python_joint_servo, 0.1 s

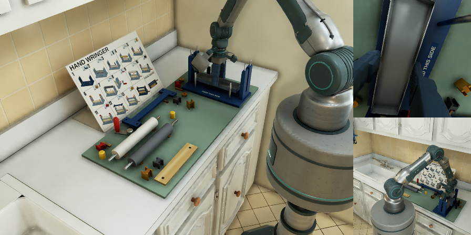R joints 48 50 99 10 35 -35, 417 -394 66, 4 10 -99, 35 93 11, 55. Torso joints 330. Base. Camera 289 936 852, 18 -78 -60, -98 -22 -2
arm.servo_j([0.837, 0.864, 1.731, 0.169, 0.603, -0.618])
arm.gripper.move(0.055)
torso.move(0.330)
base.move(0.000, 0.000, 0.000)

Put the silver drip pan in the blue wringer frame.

arm.servo_j([0.836, 0.865, 1.736, 0.169, 0.595, -0.616])
arm.gripper.move(0.045)
